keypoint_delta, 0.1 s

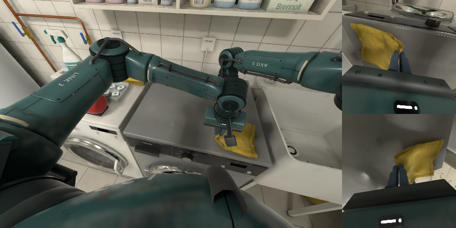R 215 390 378, 8 97 -22, 93 -15 -34, 5. L 177 392 271, 17 97 17, -93 10 34, 6. Base. Head 18 47. Camera 467, 0 74 68, 100 0 0

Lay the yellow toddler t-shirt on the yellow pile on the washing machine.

R507485499499500501491502504 L506486500501499500492501504 B500500500
